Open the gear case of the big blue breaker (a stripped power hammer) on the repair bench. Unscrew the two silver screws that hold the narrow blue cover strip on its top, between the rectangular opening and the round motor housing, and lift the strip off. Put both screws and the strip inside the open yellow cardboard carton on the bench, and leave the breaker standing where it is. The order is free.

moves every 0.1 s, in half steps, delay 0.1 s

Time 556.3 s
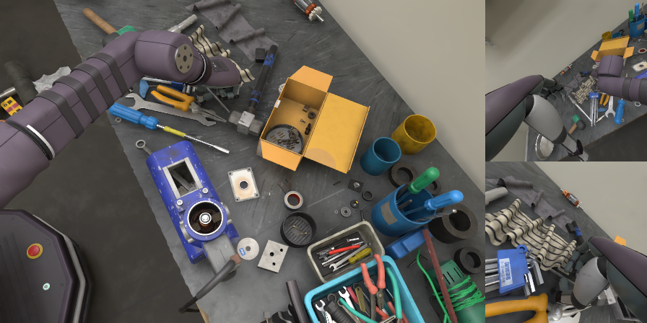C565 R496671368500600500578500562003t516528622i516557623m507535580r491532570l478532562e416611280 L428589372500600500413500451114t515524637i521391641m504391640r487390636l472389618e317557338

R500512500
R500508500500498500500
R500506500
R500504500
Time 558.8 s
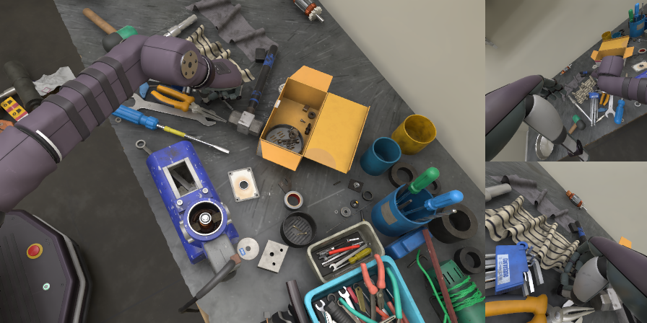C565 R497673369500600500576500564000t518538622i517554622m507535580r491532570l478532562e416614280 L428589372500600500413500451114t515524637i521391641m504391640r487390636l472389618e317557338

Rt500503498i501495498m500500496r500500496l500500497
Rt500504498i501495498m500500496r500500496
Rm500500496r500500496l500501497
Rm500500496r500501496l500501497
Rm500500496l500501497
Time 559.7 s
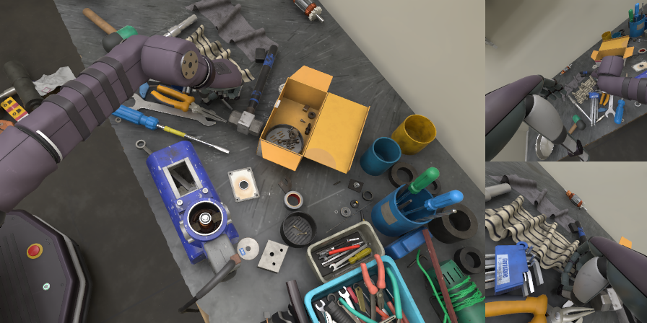C565 R497674369500600500577500564000t517538620i517553622m507535569r491534561l478534555e416614280 L428589372500600500413500451114t515524637i521391641m504391640r487390636l472389618e317557338

hold
Rm500502499r499502498l499501499
R497498498498500499500t500506497i501492496
R496490500493500496500t501507497i502491496l500501500
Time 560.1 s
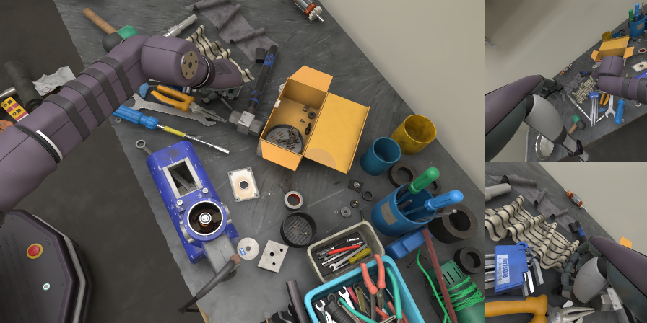C565 R497674369500600500577500564000t517538620i517553622m507537566r491536558l477535552e416614280 L428589372500600500413500451114t515524637i521391641m504391640r487390636l472389618e317557338

R493478500487500490500
R491468499483500485500t501508496i502491495
R491468499483500485500m500501499
R495478497488500488500
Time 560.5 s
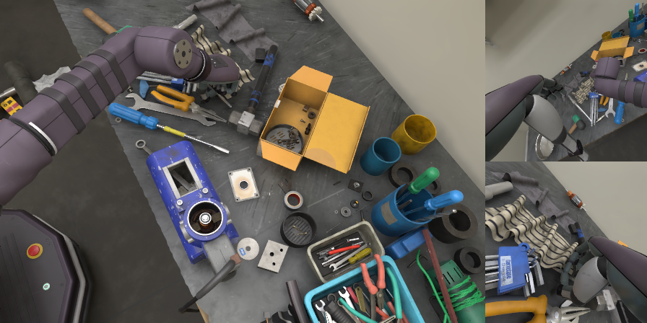C565 R496670369506600492577500564000t518537621i518552622m507537566r490536558l477536552e413614284 L428589372500600500413500451114t515524637i521391641m504391640r487390636l472389618e317557338

hold
hold
hold
hold
R496486495492500493500
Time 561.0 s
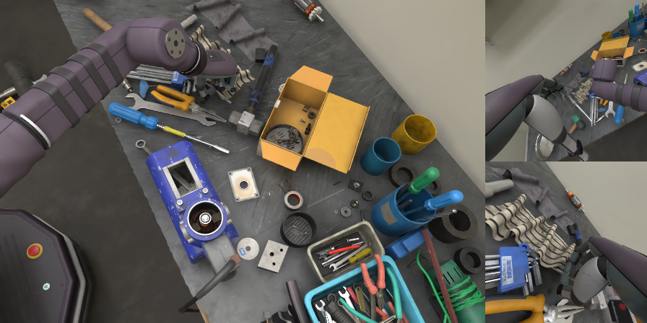C565 R496669369509599489576500564000t518537621i518552622m507538565r490536558l477536552e412614284 L428589372500600500413500451114t515524637i521391641m504391640r487390636l472389618e317557338

R494474490486500489500
R495466481483500485500
R503466467486500489500e501466479
R514470453492500493500
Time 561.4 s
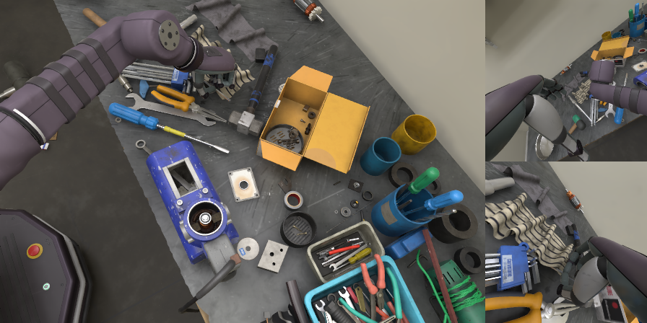C565 R496666368513598484576500564000t518537621i518552622m507538565r490536558l477536552e411613285 L428589372500600500413500451114t515524637i521391641m504391640r487390636l472389618e317557338

R523474442500500500500
R532476433506500506500
R539474426511500509500
R542466425515500514500
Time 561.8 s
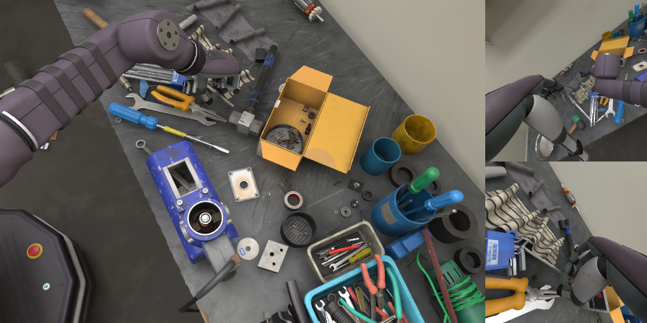C565 R499662359515597482576500564000t518537621i518552621m507538565r490536558l477536552e413604278 L428589372500600500413500451114t515524637i521391641m504391640r487390636l472389618e317557338

R542456425517500515500
R534438430519500516500
R526420436519500516500
R514402445519500516500
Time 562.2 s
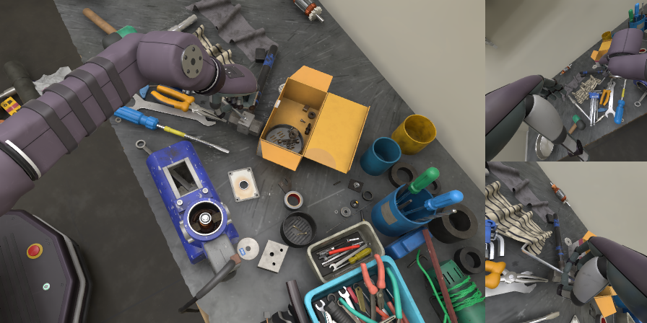C565 R506655347507599491576500564000t518537621i518552621m507538565r490536558l477536552e419598265 L428589372500600500413500451114t515524637i521391641m504391640r487390636l472389618e317557338

R505396456515500514500
R498420471511500509500
R497452485
hold
